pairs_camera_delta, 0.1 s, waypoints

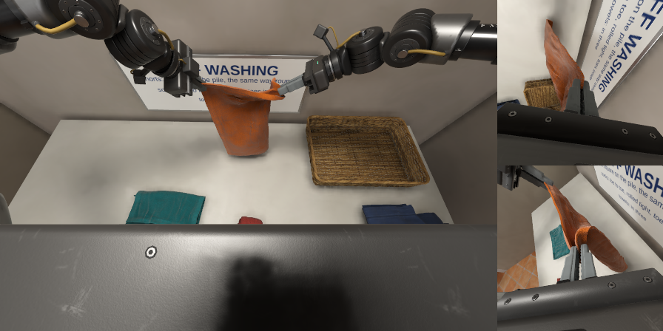R 99 -220 549, -82 21 52, 24 -71 66, 6. L -133 -225 537, 33 -1 94, -1 -100 -1, 3. Base. Head 0 63. Camera 817, 0 -45 -89

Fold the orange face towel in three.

R: position x=+0 y=-20 z=-7 rotation rx=+4.1 ry=-5.2 rz=-0.3 grip=-2 | L: position x=+0 y=-16 z=-9 rotation rx=-0.5 ry=+0.1 rz=+0.1 grip=-3 | base forward=+1 left=+0 turn_left=+0.0 | head pan=-0.1 tilt=+0.0
